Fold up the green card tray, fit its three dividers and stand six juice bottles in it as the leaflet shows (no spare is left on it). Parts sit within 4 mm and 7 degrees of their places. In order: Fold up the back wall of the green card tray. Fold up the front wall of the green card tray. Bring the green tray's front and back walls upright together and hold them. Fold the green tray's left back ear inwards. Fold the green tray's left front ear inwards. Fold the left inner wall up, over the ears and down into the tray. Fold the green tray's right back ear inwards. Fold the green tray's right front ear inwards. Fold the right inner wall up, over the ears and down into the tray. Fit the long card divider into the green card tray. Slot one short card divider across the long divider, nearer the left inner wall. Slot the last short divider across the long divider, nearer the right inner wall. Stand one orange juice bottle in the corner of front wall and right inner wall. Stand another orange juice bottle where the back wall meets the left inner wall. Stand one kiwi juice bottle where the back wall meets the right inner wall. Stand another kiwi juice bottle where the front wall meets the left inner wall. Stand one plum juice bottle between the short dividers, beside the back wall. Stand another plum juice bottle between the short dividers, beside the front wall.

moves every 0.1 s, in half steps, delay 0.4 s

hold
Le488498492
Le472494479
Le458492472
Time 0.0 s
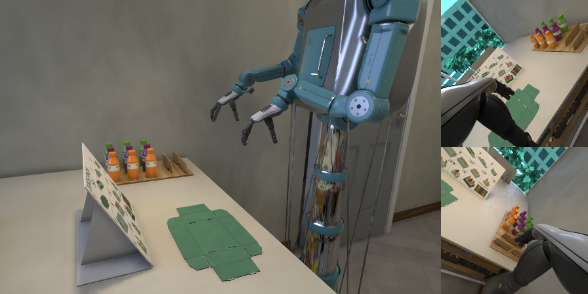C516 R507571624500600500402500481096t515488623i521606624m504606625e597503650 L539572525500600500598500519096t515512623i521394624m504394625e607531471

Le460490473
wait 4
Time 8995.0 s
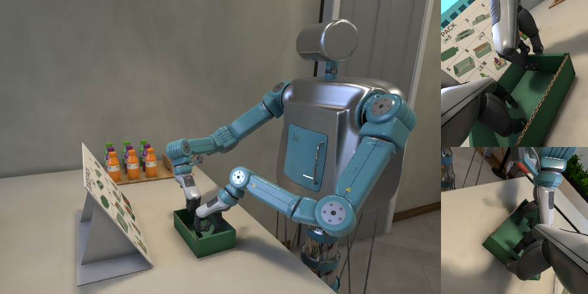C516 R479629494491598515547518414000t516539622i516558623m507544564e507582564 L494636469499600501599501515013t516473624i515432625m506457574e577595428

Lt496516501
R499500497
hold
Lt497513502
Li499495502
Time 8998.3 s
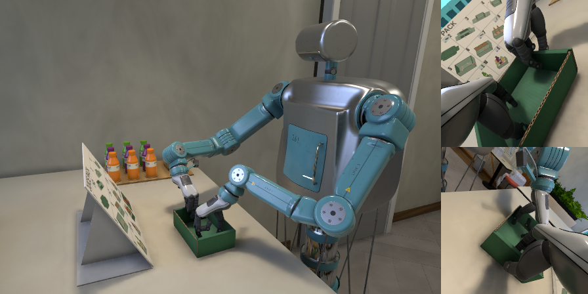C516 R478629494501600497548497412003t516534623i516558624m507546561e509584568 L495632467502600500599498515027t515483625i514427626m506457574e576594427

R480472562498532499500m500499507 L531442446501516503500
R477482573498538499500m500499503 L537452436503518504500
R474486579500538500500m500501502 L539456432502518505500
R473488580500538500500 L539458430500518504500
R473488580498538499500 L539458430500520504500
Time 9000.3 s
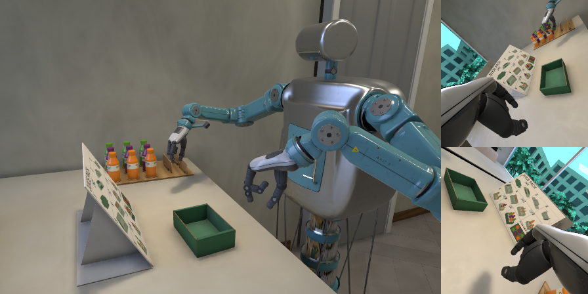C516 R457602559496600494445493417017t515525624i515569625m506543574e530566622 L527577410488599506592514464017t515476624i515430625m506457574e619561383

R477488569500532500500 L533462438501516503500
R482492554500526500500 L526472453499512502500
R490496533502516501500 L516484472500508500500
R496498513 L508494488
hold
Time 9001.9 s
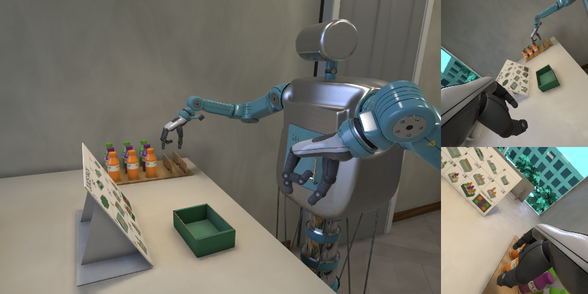C516 R447597590493600496412492454042t515511626i515586628m505548599e537563627 L542560383484598512580520443017t515476624i515430625m506457574e626552381

Rm500506500
Ri500501500 B500492498
B500478496
B501463493
B501452490
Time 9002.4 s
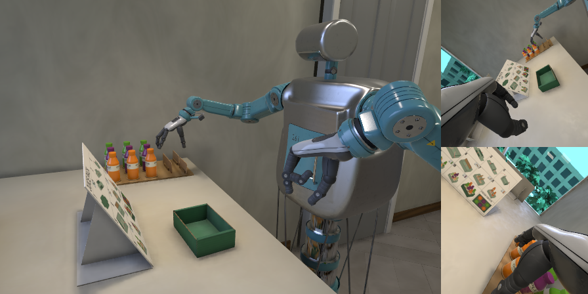C516 R447597590493600496412492454096t515488623i521605624m504605625e537563627 L542560383484598512580520443017t515476624i515430625m506457574e626552381

R498504504 B500447489
B500448489
B501454491
B501466493
B500482496
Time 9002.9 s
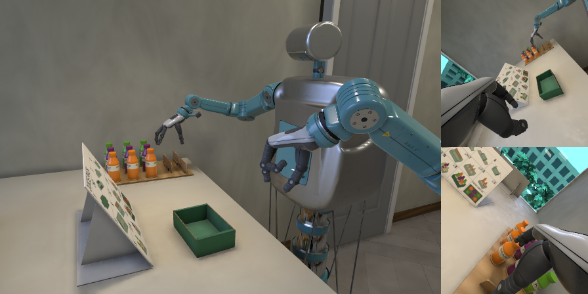C516 R441597610493600497410492456096t515488623i521604625m504606625e534563642 L531560401484598512578520441017t515476624i515430625m506457574e617552393

hold
hold
hold
hold
hold
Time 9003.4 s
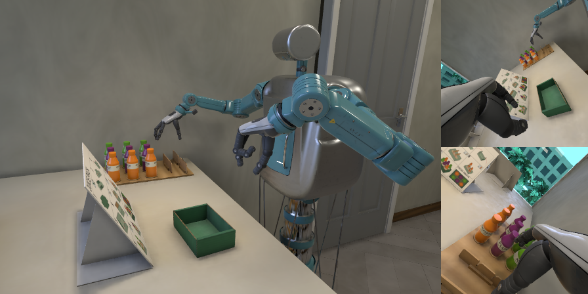C516 R436598632493600496409492459096t515488623i521604625m504606625e529563664 L520559420485598512577519439017t515476624i515430625m506457574e604552413

L500500500
hold
hold
hold
hold
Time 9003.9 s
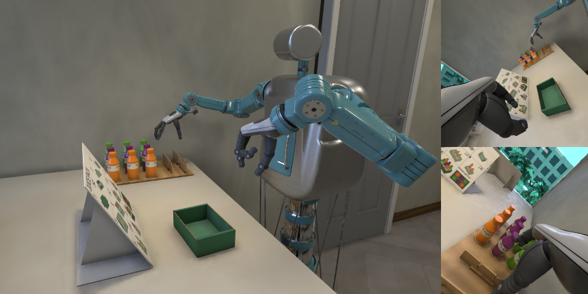C516 R437597630493600497409492459096t515488623i521604625m504606625e529563663 L521560419485598512577520439017t515476624i515430625m506457574e605552412

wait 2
R496522498t500508502i500496501m500496500
R493548496t500514502i500490501m500491500
R488576496t500515501i500489500m500488500
R487590496t500511500m500488500
R489582495t500508499i500493499m500488500
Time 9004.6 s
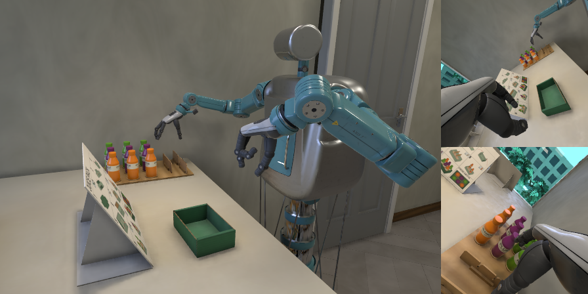C516 R437597630493600497409492459096t515488623i521604625m504606625e529563663 L521560419484598512577520439017t515476624i515430625m506457574e604552412

R493558496t500511500i500489500m500488500
R496530498t500513500i500487500m500488500
Rt500512500i500488500m500488500
Rt500510500i500488500m500488500
Rt500509500i500488500m500488500
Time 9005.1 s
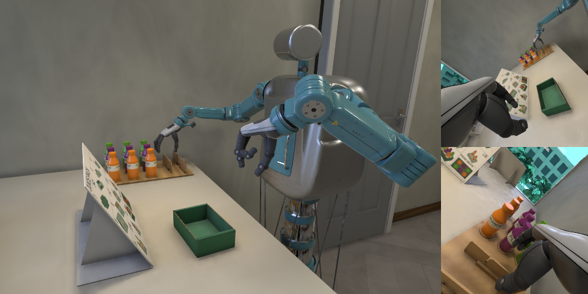C516 R434615629493600497409492458071t515505625i521591625m504591625e528570660 L521560419485598512577520439017t515476624i515430625m506457574e604552412

Rt500502500i500499500m500499500
Rt501507499i500495499m500497499
Rt500501500i500497500m500497500
R502498501t500502500i500498500m500498500
Rt501512497i500492498m500495499
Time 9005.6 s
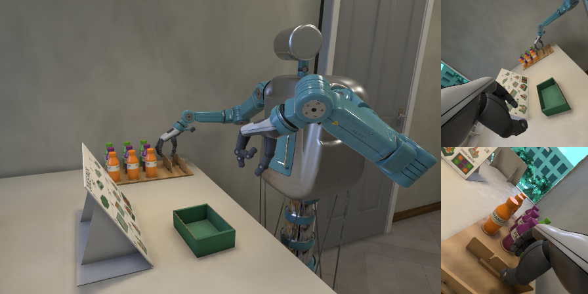C516 R434619629493600497409492459039t515520625i521574625m504574626e528572658 L521560419484598512577520439017t515476624i515430625m506457574e604552412

Rt500502500i500499500m500498500
Rt500506498i500496499m500497499
Rt501511497i500492498m500495499
Rt499497501i500502501m500500501
R500508500t499498502i500500501m500497501
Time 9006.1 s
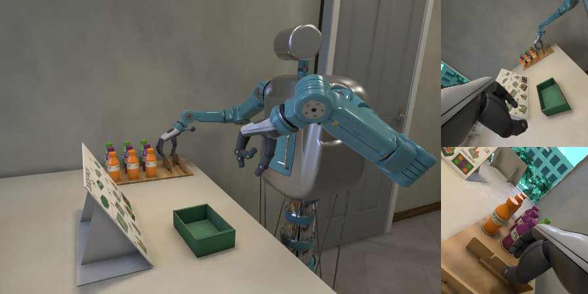C516 R434618629493600497409492459027t515527624i521567625m504569625e528571659 L521560419485598512577520439017t515476624i515430625m506457574e604552412

R500526500t499496503i500501502m500497501
R500538500t500502501i500497501m500495500
R500540500t500505500i500496500m500495500
R500530500t500506500i500494500m500495500
R500516500t500505500i500494500m500495500
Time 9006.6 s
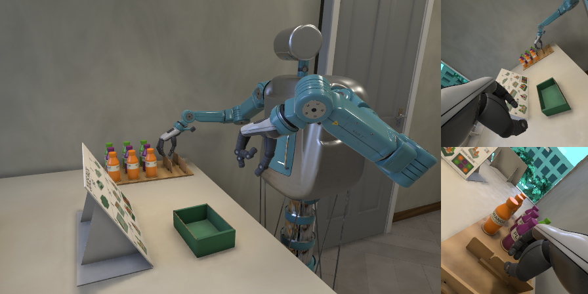C516 R434619629493600497409492459018t515532624i521564625m504565625e528572658 L521560419484598512577520439017t515476624i515430625m506457574e604552412

Rt500505500i500494500m500494500
Rt500505500i500494500m500494500
Rt500505500i500494500m500494500
Rt500503499i500497499m500499499
Rt501507497i499496498m500499498
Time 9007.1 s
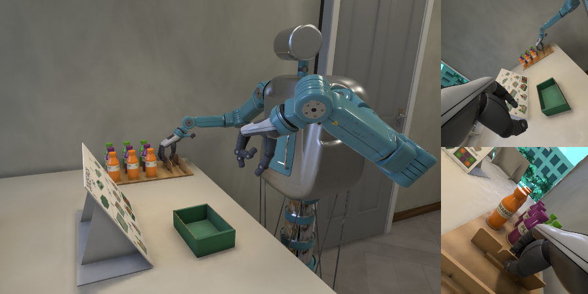C516 R434627629493600497409492459006t515537625i521558626m504558626e528575656 L521560419485598512577520439017t515476624i515430625m506457574e604552412

Rt501512495i499495497m500498497
Ri499494497
R500496500i500493497m500496498
R500478500i500492497
R498456499
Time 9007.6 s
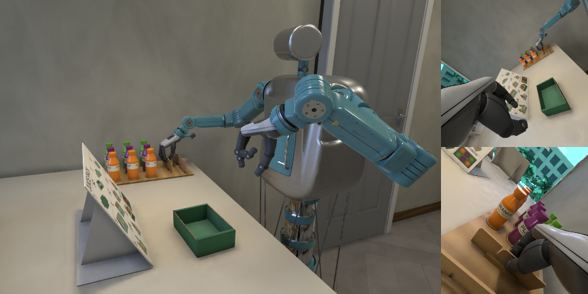C516 R434627629493600497409492459000t515539625i521553626m504554626e528575656 L521560419484598512577520439017t515476624i515430625m506457574e604552412

R499430497m501496499
R502408496
R502394496
R503390495
R504402487
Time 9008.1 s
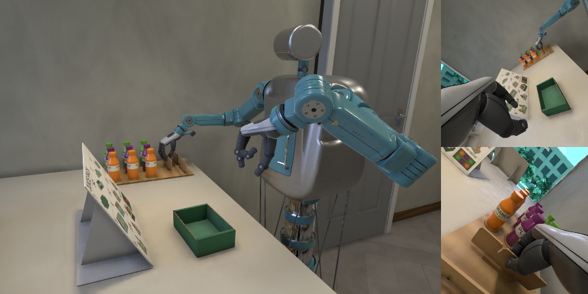C516 R434623629493600497409492459000t515540624i522553625m504554625e528573658 L521560419485598512577520439017t515476624i515430625m506457574e604552412

R508422475
R517450453
R525472432
R532488409500498500500
R537496395
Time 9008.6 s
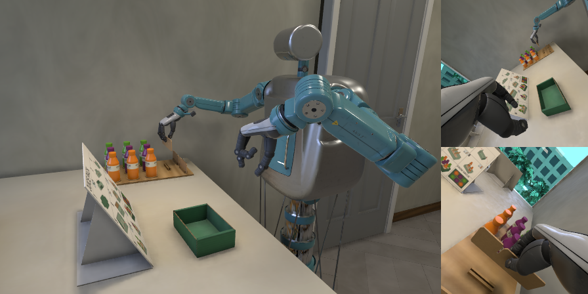C516 R435597627492600497409492459000t515540624i522553625m504554625e526562663 L521560419484598512577520439017t515476624i515430625m506457574e604552412

R540502390498498499500
R542504389498498499500
R540508388
R540512390
R540516390498498499500
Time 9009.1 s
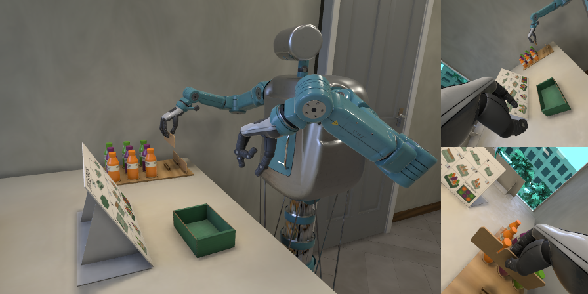C516 R440589611492600497410492458000t515540624i522553625m504554625e523558663 L521560419485598512577520439017t515476624i515430625m506457574e604552412

R540518388498496499500
R540518388
R541518391
R541518391500498500500
R540520390
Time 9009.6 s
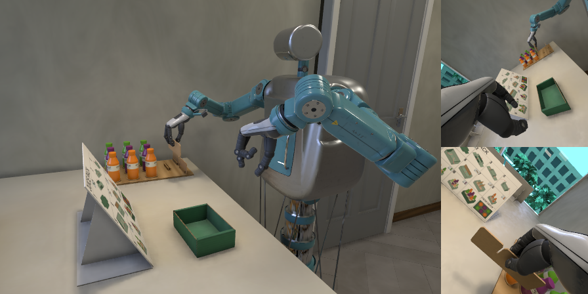C516 R451591582493600497410492457000t515540624i522553625m504554625e513568651 L521560419485598512577520439017t515476624i515430625m506457574e604552412

R540520390500498500500
R541520391
R541518391499498502500
R541518391
R540520390500498500500
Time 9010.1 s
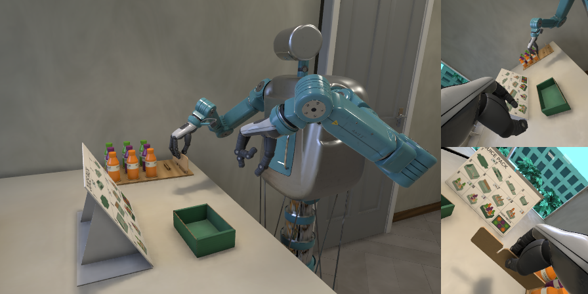C516 R462597550493600496411492456000t515540624i522553625m504554625e503583627 L521560419485598512577520439017t515476624i515430625m506457574e604552412

R540520390500498500500
R541518391
R541518391498498499500
R541520391498496499500e517492408
R540518390e518482411
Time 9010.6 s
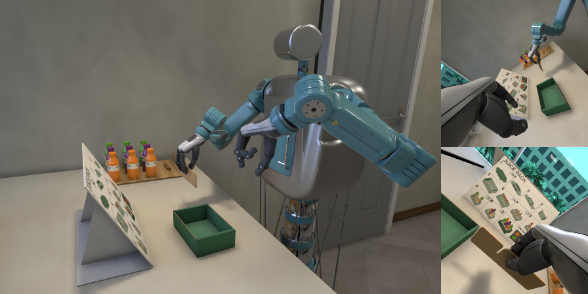C516 R473602521493600496411492455000t515540624i522553625m504554625e502589599 L521560419485598512577520439017t515476624i515430625m506457574e604552412

R540518393499498502500e507466414
R538518398e497452422
R529516420e493454438
R519510445e496464458
R509504473e499480479
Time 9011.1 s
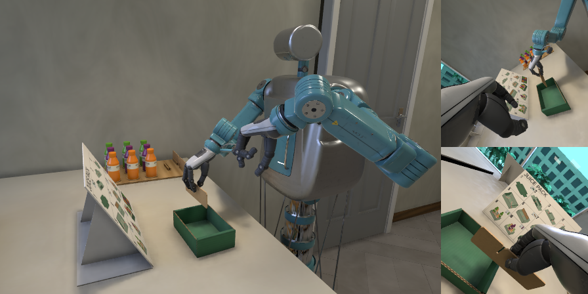C516 R483607492493600497412493453000t515540624i522553625m504554625e506588574 L521560419485598512577520439017t515476624i515430625m506457574e604552412

Re498494495
R500500500
hold
Rt502510497m500495498
R500506500
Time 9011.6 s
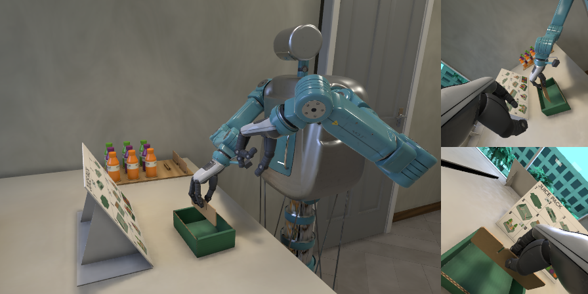C516 R490610474492600497412492453000t515540624i522553625m504554625e506579559 L521560419485598512577520439017t515476624i515430625m506457574e604552412

R501516498501500503500e499496497
R501524498503502504500e497494496
R499526497e496494498
R500530500e495496502
R499538502e494496504
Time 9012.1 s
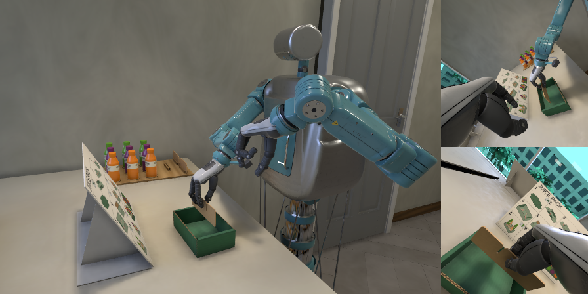C516 R490610474493600496413492452000t516540624i522553625m504553625e506579559 L521560419485598512577520439017t515476624i515430625m506457574e604552412

R500546500e494496504
R500548500e493494501
R500544500e496496500
R497534501
R500524500
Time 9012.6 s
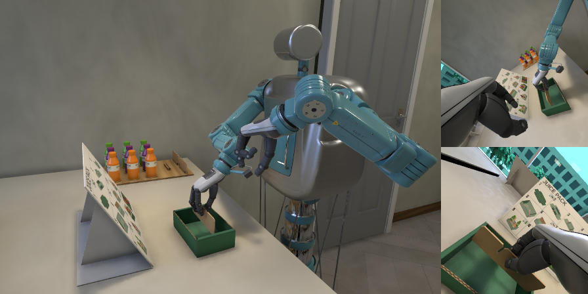C516 R490618474491600497412491453000t516540624i522553625m504553625e505577559 L521560419484598512577520439017t515476624i515430625m506457574e604552412

hold
hold
hold
Rt501506498i499497499m500498499
Rt499500500i500499500m500499500
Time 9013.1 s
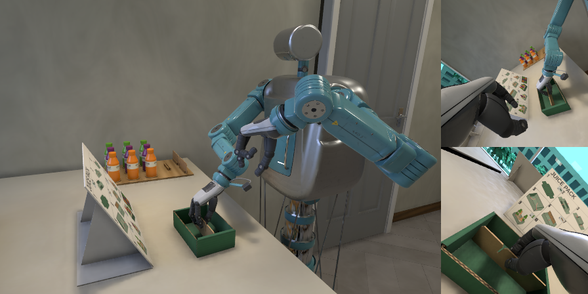C516 R490628474491600497412491453000t516540624i522553625m504553625e505577559 L521560419485598512577520439017t515476624i515430625m506457574e604552412

Rt500499500i500501500m500501500
Rt500498500i500501500m500502500
Rt500498500i500502500m500503500
Rt500497500i500503500m500503500
Rt500495500i500506500m500506500
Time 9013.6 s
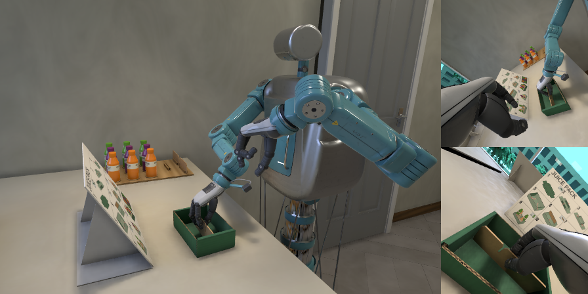C516 R490629474491600497412491453000t516539625i521554626m504553625e505578559 L521560419484598512577520439017t515476624i515430625m506457574e604552412

Rt500496500
hold
hold
hold
hold
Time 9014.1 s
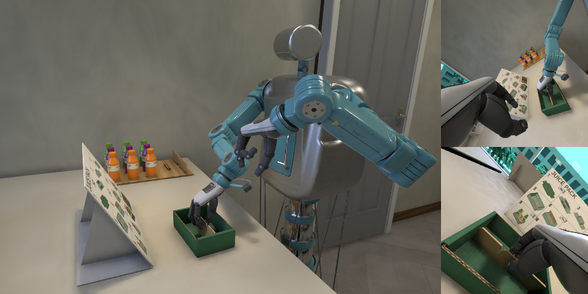C516 R490629474491600497412491453007t516535625i522557626m504557626e505578560 L521560419485598512577520439017t515476624i515430625m506457574e604552412

hold
hold
hold
hold
hold
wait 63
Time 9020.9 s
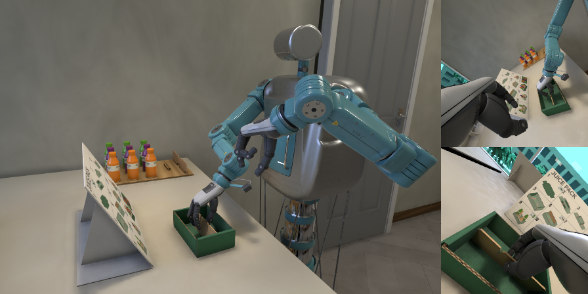C516 R490629474491600497412491453013t516533625i521561626m504561626e505578560 L521560419484598512577520439017t515476624i515430625m506457574e604552412

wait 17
Rt500502500i500498500m500499500
Rt500507500i500494500m500494500
hold
Rt500506500i500493500m500494500
Rt499506500i500494500m500494500
Rt500503499i499497499m500499499
Rt500508497i499495497m500498498
Rt501511495i499493496m500498497
hold
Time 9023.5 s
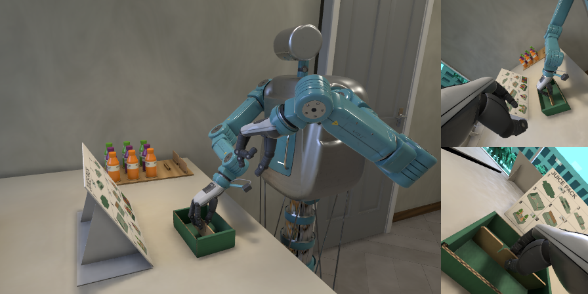C516 R490629474491600497412491453002t516539625i522555626m504555626e505578560 L521560419485598512577520439017t515476624i515430625m506457574e604552412

Rt501512496i499493497m500495499
hold
hold
hold
hold
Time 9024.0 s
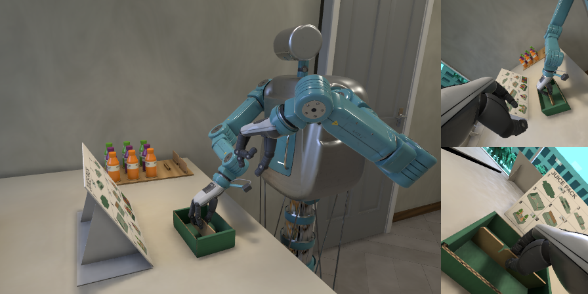C516 R490629474491600497412491453000t515540624i521554625m504555625e505578559 L521560419485598512577520439017t515476624i515430625m506457574e604552412

R501500498503500499500
R501500498504498496500
R501500498504498496500
hold
hold
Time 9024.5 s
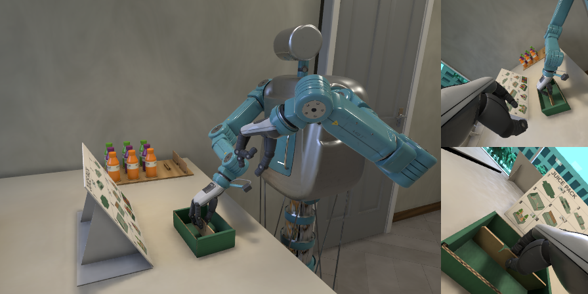C516 R490629474491600497412491453000t515540624i520554626m504554626e505578559 L521560419484598512577520439017t515476624i515430625m506457574e604552412

R500502500501496498500
R501502498503494499500
hold
hold
hold
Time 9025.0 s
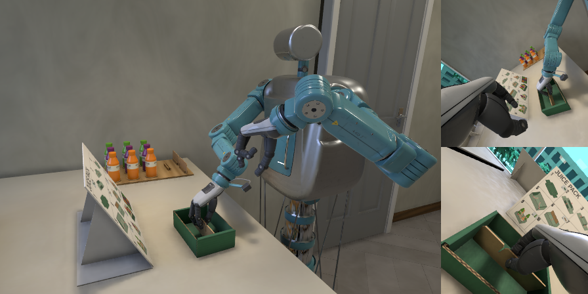C516 R490629473493600500413494452000t515540624i520554626m504554626e505577558 L521560419485598512577520439017t515476624i515430625m506457574e604552412

Rt501506498i500496499m500498499
Rt499500500i500499500m500499500
Rt500499500i500501500m500501500
Rt500498500i500502500m500502500
Rt500498500i500503500m500503500
Rt500497500i500503500m500503500
Rt500495500i500505500m500506500
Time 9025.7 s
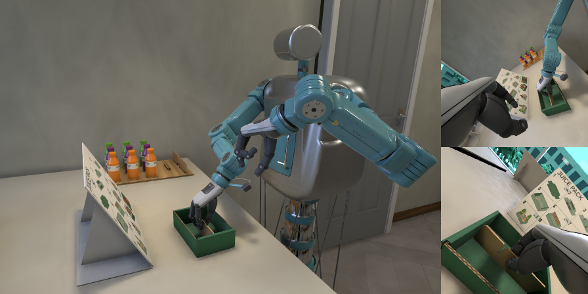C516 R490629473494600501414495450000t515540624i521554626m503554626e505577558 L521560419484598512577520439017t515476624i515430625m506457574e604552412

hold
hold
Rm501501500
hold
hold
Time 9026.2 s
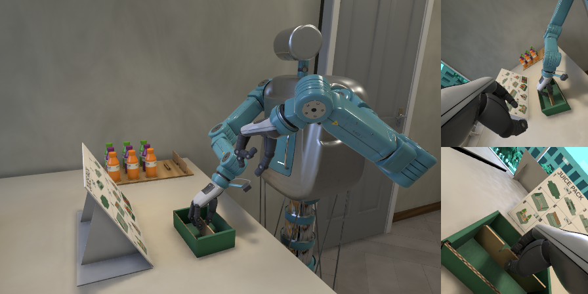C516 R490629473494600501414495450007t515536625i520558626m503558626e505577558 L521560419485598512577520439017t515476624i515430625m506457574e604552412

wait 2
R500478500t500495500i501504500m500504500e487482500
R499456502t500494500i501506500m500506500e476466499
R497450510e472468506
R496460521
R489476544
R484488568500502500500
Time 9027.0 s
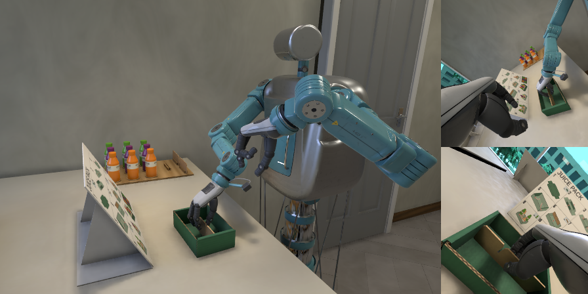C516 R491627473494600501414495450014t515532625i521562626m504562626e504575558 L521560419485598512577520439017t515476624i515430625m506457574e604552412

R478496592
R476498606498502499500e460506601
R472500614e469508610
R474500614500502500500
R474498614500504500500
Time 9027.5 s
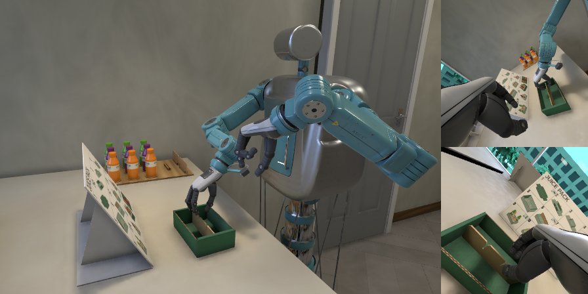C516 R489619482493600501414494450025t515527624i521567626m504567626e496572566 L521560419484598512577520439017t515476624i515430625m506457574e604552412

R473498612
R473498612
R474498614500502500500e506474617
R474498614500504500500e512466618
R475500613e522462616
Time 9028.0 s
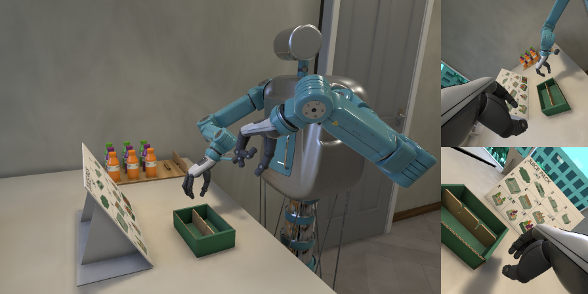C516 R482618511493600499413493452025t515527624i521567626m504567626e489574595 L521560419484598513576520439017t515476624i515430625m506457574e604552412

R475500613500502500500e534458615
R472498614498502499500e543450611
R472498614
R475498613500504500500
R475498613500504500500
